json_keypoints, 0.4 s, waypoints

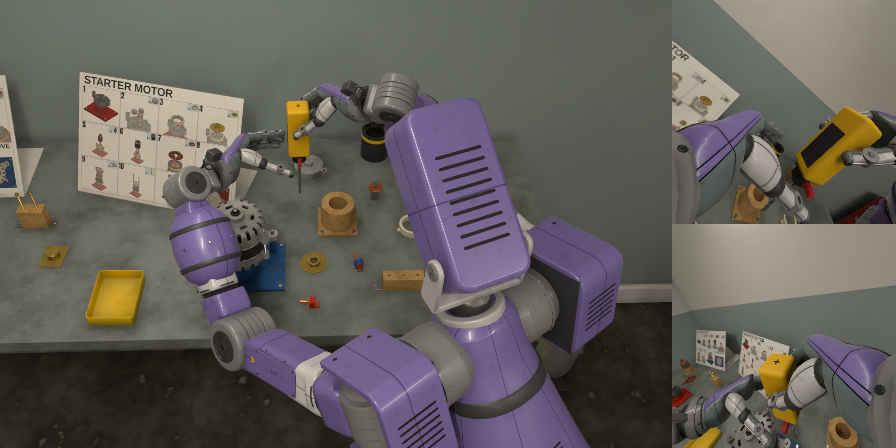R 584 -30 391, 33 63 -70, 90 -42 4, 35, tips 20 26 127, 21 77 127, 3 75 128, -13 73 123. L 611 -8 314, -41 -87 -26, -91 42 0, 96, tips 15 12 123, 21 -106 124, 4 -106 125, -13 -107 122. Base. Camera -216 510 1151, 53 -42 -73, -60 -80 2
{"right": {"points": [544.1, -106.4, 474.6, 558.6, -18.7, 389.4, 608.5, -42.1, 391.6], "thumb": [20.3, 26.0, 126.8], "index": [20.8, 77.3, 126.6], "middle": [3.1, 75.1, 127.5], "ring": [-13.1, 72.7, 123.5]}, "left": {"points": [660.2, 96.4, 345.8, 558.7, 16.1, 314.2, 663.7, -33.0, 314.3], "thumb": [15.1, 12.1, 123.1], "index": [21.1, -105.7, 124.2], "middle": [4.0, -106.2, 125.3], "ring": [-12.5, -106.9, 121.6]}, "base": [0.0, 0.0, 0.000]}

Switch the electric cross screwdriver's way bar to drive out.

{"right": {"points": [543.6, -106.2, 475.7, 564.9, -21.7, 390.8, 601.4, -38.7, 392.4], "thumb": [18.6, 67.4, 110.6], "index": [21.0, 62.4, 124.3], "middle": [3.9, 61.5, 124.2], "ring": [-12.4, 60.5, 121.1]}, "left": {"points": [662.4, 71.9, 346.2, 560.7, -8.5, 314.8, 665.8, -57.7, 315.0], "thumb": [15.0, 12.0, 123.1], "index": [21.1, -105.6, 124.2], "ring": [-12.6, -106.9, 121.5]}, "base": [0.0, 0.2, 0.000]}
